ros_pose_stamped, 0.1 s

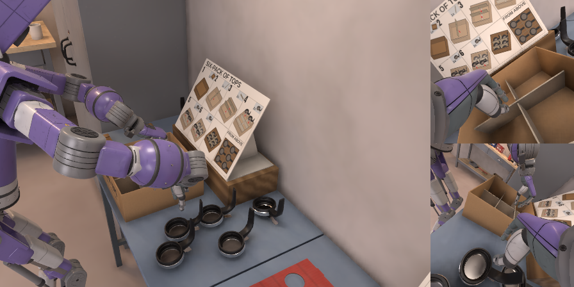R 327 -477 104, 0 0 -100, 34 94 0, 24, tips 15 20 124, 15 74 126, 6 43 74, -10 40 66. L 437 -233 99, 5 -4 -100, -95 29 -6, 6, tips 15 -35 125, 22 -55 126, 5 -56 124, -13 -54 121. Base. Camera -193 -1174 859, 59 61 -54, 72 -69 0
right_pose: {position: {x: 0.3267, y: -0.4768, z: 0.1038}, orientation: {x: 0.170, y: 0.985, z: 0.001, w: 0.000}}
right_gripper: {position: 0.0241}
right_thumb: {thumb_x: 0.0147, thumb_y: 0.0196, thumb_z: 0.1241}
right_index: {index_x: 0.0152, index_y: 0.0739, index_z: 0.1259}
right_middle: {middle_x: 0.0060, middle_y: 0.0434, middle_z: 0.0745}
right_ring: {ring_x: -0.0101, ring_y: 0.0400, ring_z: 0.0660}
left_pose: {position: {x: 0.4371, y: -0.2328, z: 0.0990}, orientation: {x: -0.594, y: 0.804, z: -0.032, w: 0.006}}
left_gripper: {position: 0.0056}
left_thumb: {thumb_x: 0.0154, thumb_y: -0.0348, thumb_z: 0.1246}
left_index: {index_x: 0.0221, index_y: -0.0552, index_z: 0.1260}
left_middle: {middle_x: 0.0046, middle_y: -0.0556, middle_z: 0.1239}
left_ring: {ring_x: -0.0127, ring_y: -0.0543, ring_z: 0.1211}
base: {forward: 0.0000, left: 0.0000, turn_left: 0.000}

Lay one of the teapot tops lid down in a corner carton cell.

right_pose: {position: {x: 0.3353, y: -0.4884, z: 0.1367}, orientation: {x: 0.176, y: 0.984, z: 0.001, w: 0.000}}
right_gripper: {position: 0.0248}
right_thumb: {thumb_x: 0.0147, thumb_y: 0.0187, thumb_z: 0.1241}
right_index: {index_x: 0.0150, index_y: 0.0747, index_z: 0.1259}
right_middle: {middle_x: 0.0060, middle_y: 0.0436, middle_z: 0.0741}
right_ring: {ring_x: -0.0102, ring_y: 0.0402, ring_z: 0.0655}
left_pose: {position: {x: 0.4386, y: -0.2066, z: 0.1467}, orientation: {x: -0.594, y: 0.804, z: -0.028, w: 0.006}}
left_gripper: {position: 0.0222}
left_thumb: {thumb_x: 0.0156, thumb_y: -0.0281, thumb_z: 0.1245}
left_index: {index_x: 0.0223, index_y: -0.0666, index_z: 0.1261}
left_middle: {middle_x: 0.0046, middle_y: -0.0646, middle_z: 0.1250}
left_ring: {ring_x: -0.0122, ring_y: -0.0631, ring_z: 0.1210}
base: {forward: -0.0001, left: 0.0002, turn_left: 0.000}
